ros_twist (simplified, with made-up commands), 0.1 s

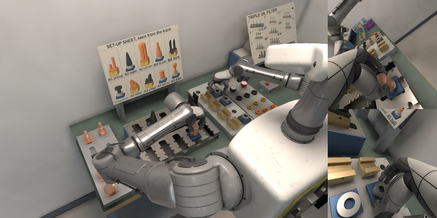R 673 -388 52, 0 0 -100, 77 64 0, 49, tips 13 18 134, 26 84 135, 7 84 136, -11 44 72. L 475 -81 103, 1 -1 -100, 0 100 -1, 25, tips 15 -29 134, 26 -70 135, 6 -71 135, -11 -47 60. Base. Camera -81 415 975, 61 -35 -71, -50 -86 0

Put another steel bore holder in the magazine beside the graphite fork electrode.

right_twist: {linear: {x: 0.000, y: 0.000, z: 0.000}, angular: {x: 0.00, y: 0.00, z: 0.00}}
right_gripper: {position: 0.049}
right_thumb: {thumb_x: 0.000, thumb_y: 0.000, thumb_z: 0.000}
right_index: {index_x: 0.000, index_y: -0.011, index_z: 0.000}
right_middle: {middle_x: 0.000, middle_y: 0.000, middle_z: 0.000}
right_ring: {ring_x: 0.000, ring_y: 0.000, ring_z: 0.000}
left_twist: {linear: {x: -0.002, y: -0.012, z: -0.007}, angular: {x: 0.00, y: 0.00, z: 0.00}}
left_gripper: {position: 0.010}
left_thumb: {thumb_x: -0.010, thumb_y: 0.028, thumb_z: 0.029}
left_index: {index_x: 0.000, index_y: 0.000, index_z: 0.000}
left_middle: {middle_x: 0.003, middle_y: -0.020, middle_z: 0.010}
left_ring: {ring_x: 0.000, ring_y: 0.000, ring_z: 0.000}
cmd_vel: {linear: {x: 0.000, y: 0.000}, angular: {z: 0.00}}
